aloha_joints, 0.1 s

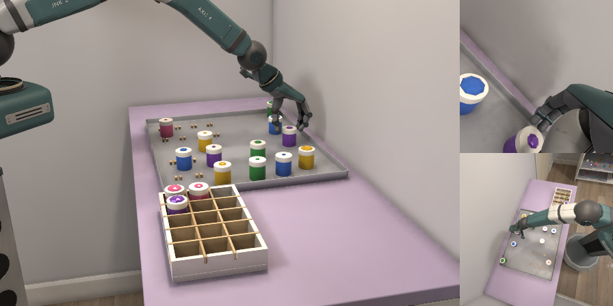R joints 41 61 70 11 0, 614 -458 58, 0 0 -100, 75 -66 0, 47, tips 16 15 124, 21 77 126, 4 77 126. Torso joints 659. Base. Camera -596 -1022 504, 79 49 -37, 52 -85 -2
[0.712, 1.066, 1.230, 0.200, 0.004, 0.49, 0.016, 0.015, 0.124, 0.021, 0.077, 0.126, 0.004, 0.077, 0.126, 0.659, 0.000, 0.000, 0.000]

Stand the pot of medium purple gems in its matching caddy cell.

[0.712, 1.073, 1.229, 0.192, 0.004, 0.41, 0.015, 0.019, 0.124, 0.021, 0.072, 0.126, 0.004, 0.071, 0.126, 0.659, 0.000, 0.000, 0.000]
